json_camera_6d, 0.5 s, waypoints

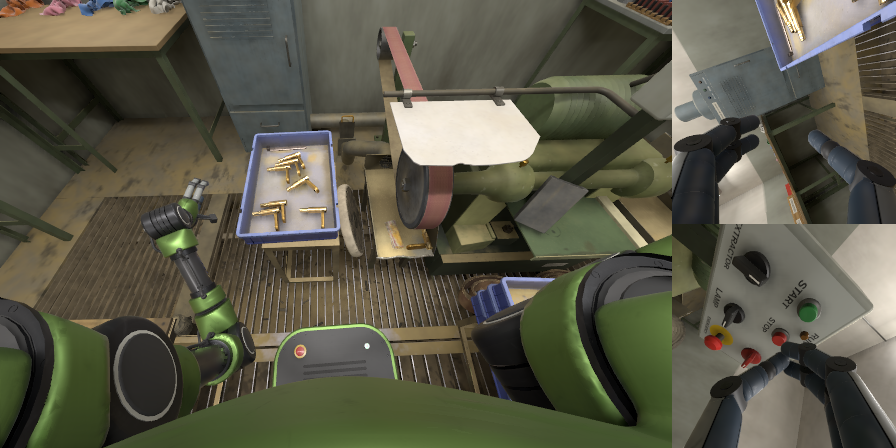R 795 -231 318, 39 -78 48, -65 -61 -45, 0, tips 0 -3 144, 12 6 146, -12 6 146. L -448 -107 744, -6 -67 74, -41 69 59, 51, tips 0 35 145, 12 -34 147, -12 -34 147. Base. Head -4 58. Camera 1284, 0 -53 -85
{"right": {"position": [0.795, -0.231, 0.318], "rotation": [-0.648, 0.139, 0.749, -0.654, -0.606, -0.454], "gripper": 0.000, "thumb": [0.000, -0.003, 0.144], "index": [0.012, 0.006, 0.146], "middle": [-0.012, 0.006, 0.146]}, "left": {"position": [-0.448, -0.107, 0.744], "rotation": [0.908, 0.268, 0.321, -0.414, 0.690, 0.594], "gripper": 0.051, "thumb": [0.000, 0.035, 0.145], "index": [0.012, -0.034, 0.147], "middle": [-0.012, -0.034, 0.147]}, "base": [0.000, 0.000, 0.000], "head": [-0.070, 1.012]}

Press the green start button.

{"right": {"position": [0.783, -0.266, 0.334], "rotation": [-0.649, 0.140, 0.748, -0.653, -0.606, -0.453], "gripper": 0.000, "thumb": [0.000, -0.003, 0.144], "index": [0.012, 0.004, 0.145], "middle": [-0.012, 0.004, 0.145]}, "left": {"position": [-0.448, -0.107, 0.744], "rotation": [0.908, 0.268, 0.321, -0.414, 0.690, 0.594], "gripper": 0.052, "thumb": [0.000, 0.035, 0.145], "index": [0.012, -0.034, 0.147], "middle": [-0.012, -0.034, 0.147]}, "base": [0.000, 0.000, 0.001], "head": [-0.071, 1.012]}
